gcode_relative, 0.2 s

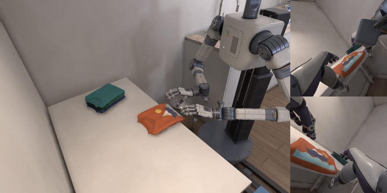R 493 22 813, 77 -4 -64, 64 -3 77, 94, tips 15 -6 125, 21 101 126, 4 104 125, -13 102 122, -28 102 104. L 451 168 809, 69 -31 -65, -60 27 -76, 95, tips 15 7 124, 21 -103 125, 4 -103 125, -13 -102 122, -27 -98 105. Base. Camera 829 910 1567, -14 -79 -59, -97 23 -8

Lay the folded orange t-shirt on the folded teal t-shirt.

T1 G91 G1 X12.4 Y-1.3 Z-11.3 A-0.1 B-5.4 C-0.1 S85.0
T1 M100 (thumb) 0.2 1.6 -1.2
T1 M100 (index) -0.5 -3.4 0.1
T1 M100 (middle) 0.5 -8.2 0.0
T1 M100 (ring) 0.1 -9.0 0.1
T1 M100 (little) 0.0 -3.2 1.3
T2 G91 G1 X11.0 Y-4.5 Z-11.6 A-2.7 B-5.3 C0.2 S84.6
T2 M100 (thumb) 0.2 -3.5 -0.1
T2 M100 (index) 0.0 4.2 -0.5
T2 M100 (middle) 0.0 2.0 0.0
T2 M100 (ring) 0.1 4.1 0.1
T2 M100 (little) 0.4 3.8 1.9
